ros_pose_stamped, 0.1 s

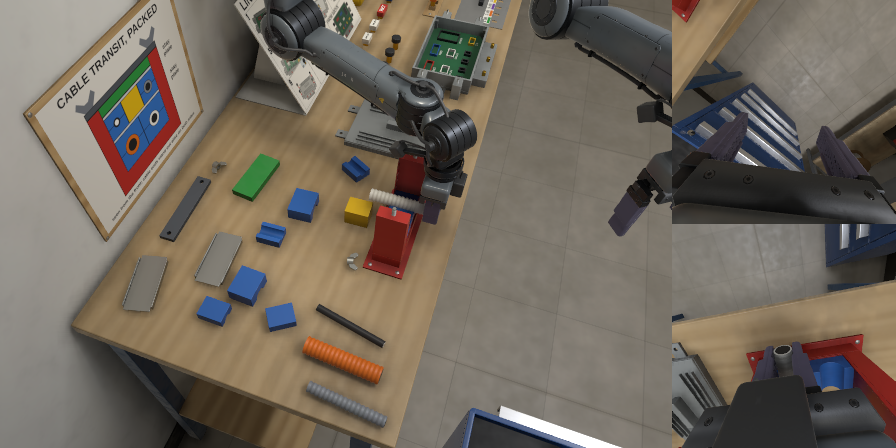R 376 -16 61, 1 1 -100, 81 -58 0, 24. L 611 197 276, 0 0 -100, 0 100 0, 94. Base. Camera 926 -366 894, -56 15 -81, 27 96 0
right_pose: {position: {x: 0.3758, y: -0.0160, z: 0.0614}, orientation: {x: -0.889, y: -0.458, z: -0.006, w: 0.004}}
right_gripper: {position: 0.0237}
left_pose: {position: {x: 0.6105, y: 0.1968, z: 0.2763}, orientation: {x: 0.000, y: 1.000, z: 0.000, w: 0.000}}
left_gripper: {position: 0.0940}
base: {forward: 0.0000, left: 0.0000, turn_left: 0.000}

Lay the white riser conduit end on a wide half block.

right_pose: {position: {x: 0.3758, y: -0.0155, z: 0.0588}, orientation: {x: -0.889, y: -0.458, z: -0.006, w: 0.003}}
right_gripper: {position: 0.0195}
